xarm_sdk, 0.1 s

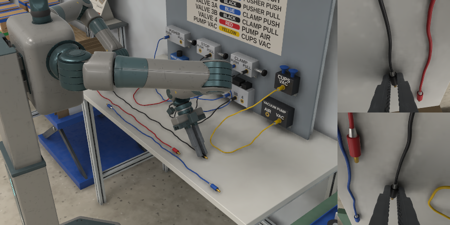R 492 -315 18, 6 -57 -82, 99 10 0, 13. L 422 413 18, -6 57 -82, -100 -10 1, 13. Base. Camera -260 -1380 979, 43 75 -51, 86 -51 -3
right.set_servo_cartesian([492.0, -315.0, 18.0, -179.9, 35.0, 96.0])
right.set_gripper_position(88)
left.set_servo_cartesian([422.1, 412.8, 18.1, 179.5, 34.7, -84.7])
left.set_gripper_position(88)
base.move(0.0, 0.0, 0.0)

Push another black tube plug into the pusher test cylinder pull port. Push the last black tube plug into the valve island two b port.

right.set_servo_cartesian([494.6, -312.1, 26.1, -179.8, 35.0, 96.0])
right.set_gripper_position(2)
left.set_servo_cartesian([425.0, 411.9, 22.8, 179.7, 34.5, -84.7])
left.set_gripper_position(2)
base.move(-0.2, 0.0, 0.0)
